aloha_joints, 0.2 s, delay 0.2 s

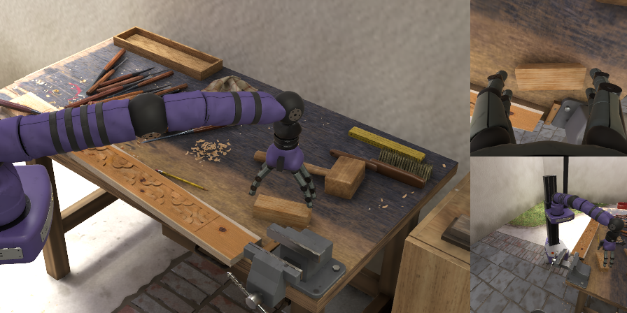R joints 4 75 40 35 140 -78 -137, 745 81 74, 0 0 -100, 91 -41 0, 126, tips 18 -74 147, 18 74 147, -18 74 147, -18 -74 147. Torso joints 513. Camera 482 -1342 1204, 8 81 -58, 100 -9 1
[0.069, 1.315, 0.706, 0.613, 2.443, -1.354, -2.398, 1.00, 0.018, -0.074, 0.147, 0.018, 0.074, 0.147, -0.018, 0.074, 0.147, -0.018, -0.074, 0.147, 0.513]

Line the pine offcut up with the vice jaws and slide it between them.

[0.070, 1.318, 0.707, 0.602, 2.443, -1.360, -2.406, 1.00, 0.018, -0.074, 0.147, 0.018, 0.074, 0.147, -0.018, 0.074, 0.147, -0.018, -0.074, 0.147, 0.513]
